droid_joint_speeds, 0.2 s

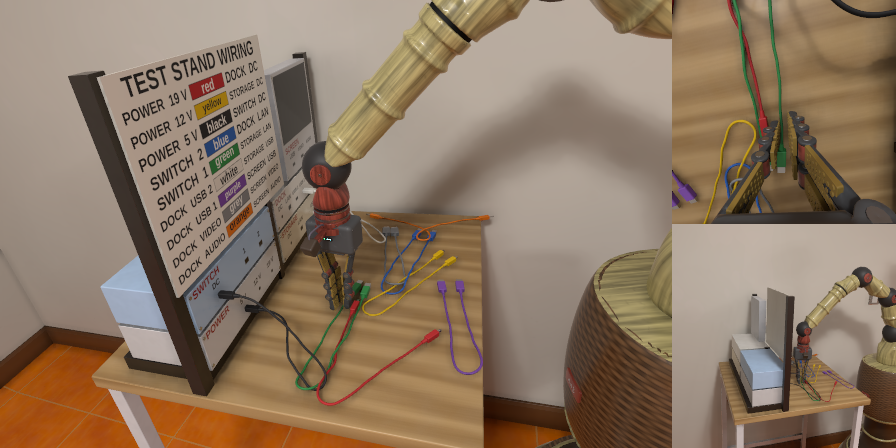R joints 8 20 31 85 0 44 102, 625 -80 20, 0 0 -100, 94 -35 0, 11. Torso joints 115. Base. Camera 515 573 549, 14 -87 -48, -99 -10 -10

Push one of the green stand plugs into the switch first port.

[0.00, 0.00, 0.00, 0.00, 0.01, 0.00, -0.01, 1.00, 0.000, 0.000, 0.000, 0.00]
